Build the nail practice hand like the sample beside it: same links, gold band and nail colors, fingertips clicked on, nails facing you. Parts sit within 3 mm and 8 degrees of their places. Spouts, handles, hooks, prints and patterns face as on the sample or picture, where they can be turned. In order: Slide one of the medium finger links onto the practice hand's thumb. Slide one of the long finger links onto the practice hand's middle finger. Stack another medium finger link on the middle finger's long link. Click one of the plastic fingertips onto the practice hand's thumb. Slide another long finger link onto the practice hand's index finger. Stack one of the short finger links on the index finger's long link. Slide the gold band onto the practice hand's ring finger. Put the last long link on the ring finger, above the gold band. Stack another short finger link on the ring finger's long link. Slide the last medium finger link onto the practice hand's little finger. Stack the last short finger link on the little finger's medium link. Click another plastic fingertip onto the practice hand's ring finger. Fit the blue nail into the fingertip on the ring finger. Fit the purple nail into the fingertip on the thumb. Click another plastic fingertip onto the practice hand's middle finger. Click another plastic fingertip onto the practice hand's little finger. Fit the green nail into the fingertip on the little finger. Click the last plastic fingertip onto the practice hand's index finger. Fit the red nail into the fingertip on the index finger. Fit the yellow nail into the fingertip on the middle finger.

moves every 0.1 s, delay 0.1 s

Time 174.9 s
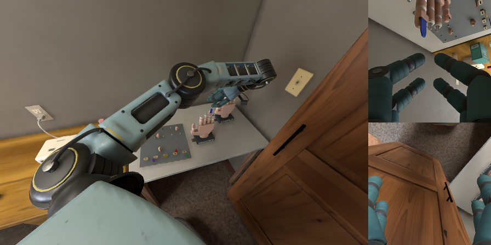C545 R588512269499600500423500563112t519434631i519566631m481566631r481434631e579495202 L530587373437574524463499407010t519513631i519487631m481486631r481513631e496542325 E539546

L494502503496483485500
L494503502497484485500
L494504501498483485500
L494504500499483484500
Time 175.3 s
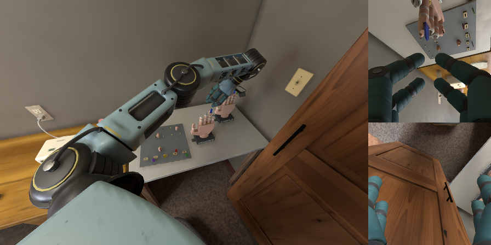C545 R588512269499600500423500563112t519434631i519566631m481566631r481434631e579495202 L529589374449585508483500401012t519514631i519486631m481486631r481514631e492542327 E539546

L495504500499483484500
L495505499500483484500
L496505498501483484500
L496506498502483484500
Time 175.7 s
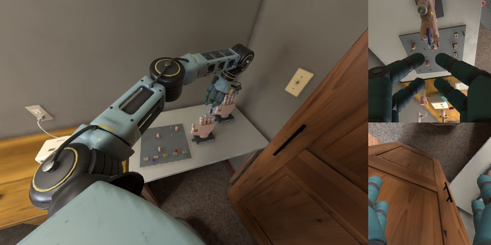C545 R588512268499600500423500563112t519434631i519566631m481566631r481434631e579495202 L528590374465594499504500400012t519514631i519486631m481486631r481514631e483541333 E539546

L496506497502484485500
L497508497502487487500
L498507497501490491500
L499505498
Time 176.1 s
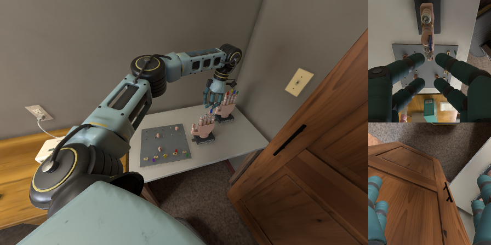C545 R588512269499600500423500563112t519434631i519566631m481566631r481434631e580495202 L528593374482598496523500403012t519514631i519486631m481486631r481514631e470541338 E539546

L499502499500498498500
hold
hold
hold
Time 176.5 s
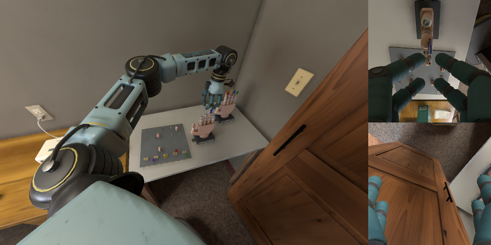C545 R588512269499600500423500563112t519434631i519566631m481566631r481434631e579495202 L528595373487599496527499404012t519514631i519486631m481486631r481514631e467542338 E539546

hold
hold
L500500498
hold
L500499498
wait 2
L499504499501501500500
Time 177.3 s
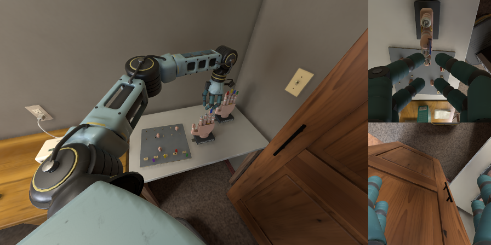C545 R588512269500600500423500563112t519434631i519566631m481566631r481434631e580495202 L528595373487599496527499404012t519514631i519486631m481486631r481514631e467542338 E539546

L499509499501503500500
L499512498501504500500
L500512498500504500500
L499508499500503500500
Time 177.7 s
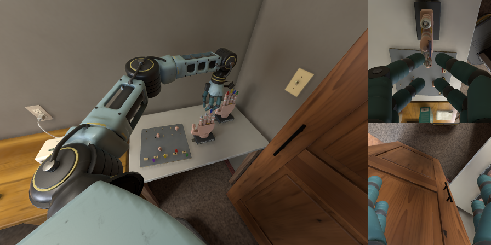C545 R588512269500600500423500563112t519434631i519566631m481566631r481434631e580495202 L528597373487599497525500403012t519514631i519486631m481486631r481514631e467543339 E539546

hold
L499500499
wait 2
Lt500494500i500505500m500505500r500495500
hold
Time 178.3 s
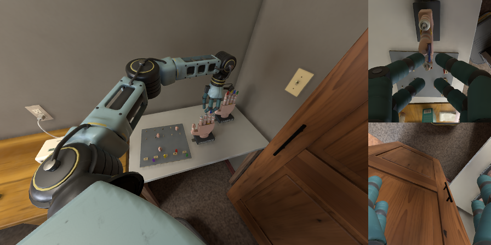C545 R588512269500600500423500563112t519434631i519566631m481566631r481434631e580495202 L528599373487599497522500402012t519514631i519486631m481486631r481514631e467544339 E539546

Lt500494500i500505500m500505500r500495500
Lt500494500i500505500m500505500r500495500
Li500505500m500505500r500495500
Lt500498499i500502499m500501499r500499499
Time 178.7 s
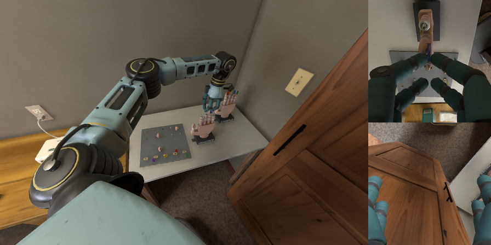C545 R588512269500600500423500563112t519434631i519566631m481566631r481434631e580495202 L528599373487599497522500402001t519508632i519491631m481491631r481509631e467544339 E539546

Lt500494496i500510495m500508496r500491495
Lt500488493i500519489m500517490r500483490
Lt500484491i500524486m500522487r500478487
Lt500485492
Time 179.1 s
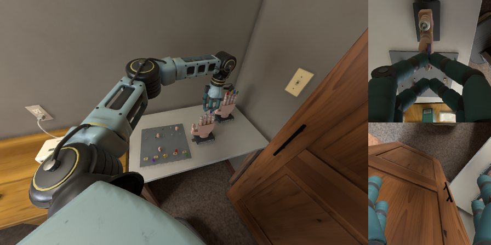C545 R588512269500600500423500563112t519434631i519566631m481566631r481434631e580495202 L528599373487599497522500402000t519506631i519492631m481494630r481506630e467544339 E539546

hold
hold
hold
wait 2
L500500499499497500500
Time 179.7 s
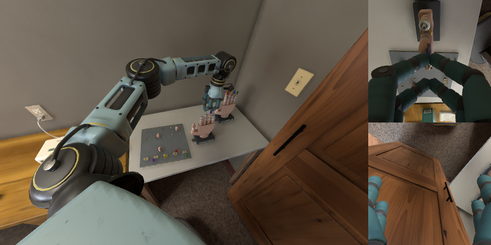C545 R588512269500600500423500563112t519434631i519566631m481566631r481434631e579495202 L528599373487599497522500402000t519506630i519493631m481495630r481505630e467544339 E539546

L500502499497494500500
L500504500
L500506500498497500500
L500507500
